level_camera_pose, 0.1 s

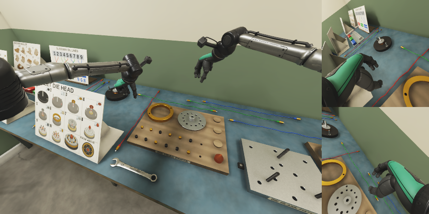R 197 261 560, -10 99 -1, -15 0 99, 36, tips 15 21 125, 24 72 125, 6 72 125, -10 40 66, -21 39 60. L -156 344 531, 10 99 14, 80 1 -60, 41, tips 15 -18 124, 24 -75 126, 6 -74 125, -10 -40 66, -22 -39 60. Base. Head -5 36. Camera 518, 0 63 78, 100 0 0
R549565390490599499485500599036t500500500i500500500m500500500r500500500l500500500 L461586383510599514580501440041t500500500i500500500m500500500r500500500l500500500 B500500500 E500500

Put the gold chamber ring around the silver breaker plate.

R538577386480598493464499593036i500501500 L472594388520594526578500438039t500498499i500502500m500502500l501499499 E501500
